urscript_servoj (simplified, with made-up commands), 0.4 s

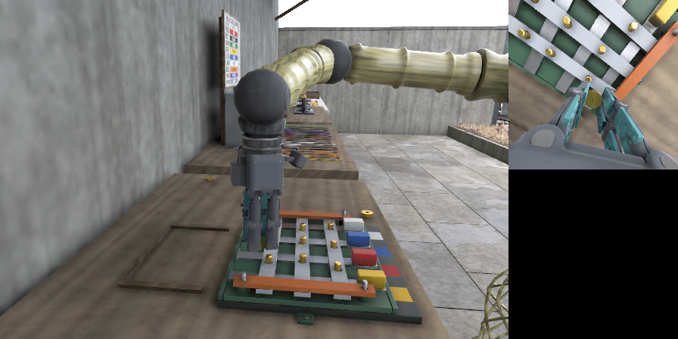R joints 96 16 79 81 97 82 -120, 820 83 99, 0 0 -100, -8 100 0, 25. Torso joints 648. Base. Camera 907 664 373, -13 -96 -26, -99 13 1
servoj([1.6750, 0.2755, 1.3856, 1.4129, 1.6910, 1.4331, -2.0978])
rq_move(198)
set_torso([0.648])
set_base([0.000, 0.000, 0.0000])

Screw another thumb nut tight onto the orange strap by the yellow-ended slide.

servoj([1.6473, 0.1661, 1.3923, 1.2487, 1.6830, 1.4360, -2.4568])
rq_move(255)
set_base([0.000, 0.000, -0.0001])
